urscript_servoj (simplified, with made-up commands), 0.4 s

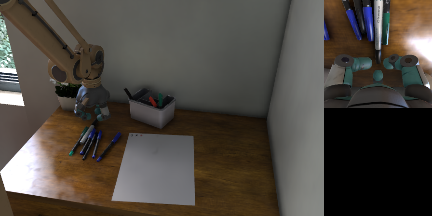R joints -78 73 141 0 90 -72, 165 645 30, 0 0 -100, -87 50 0, 28, tips 0 -25 108, 21 12 108, -21 12 108. Torso joints 157. Camera 560 -247 630, -16 84 -51, 98 19 1
servoj([-1.3639, 1.2730, 2.4659, 0.0038, 1.5683, -1.2571])
rq_move(201)
set_thumb([0.000, -0.025, 0.108])
set_index([0.021, 0.012, 0.108])
set_middle([-0.021, 0.012, 0.108])
set_torso([0.157])

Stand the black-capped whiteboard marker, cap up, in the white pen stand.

servoj([-1.3669, 1.3246, 2.4873, -0.0078, 1.5733, -1.2542])
rq_move(193)
set_thumb([0.000, -0.026, 0.109])
set_index([0.023, 0.014, 0.109])
set_middle([-0.022, 0.013, 0.109])
